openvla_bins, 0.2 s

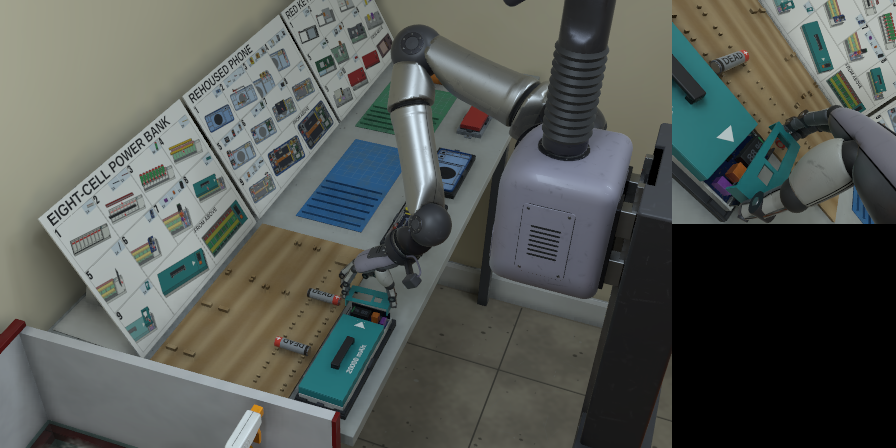R 59 128 1480, 1 79 61, -93 -21 30, 72, tips 12 -4 105, 20 81 105, 5 81 105, -8 36 46. Base. Camera 1065, -1 -79 -61

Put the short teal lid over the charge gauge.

127 132 128 128 128 128 181 128 128 128 128 128 128 128 128 128 128 128 128 128 128 128
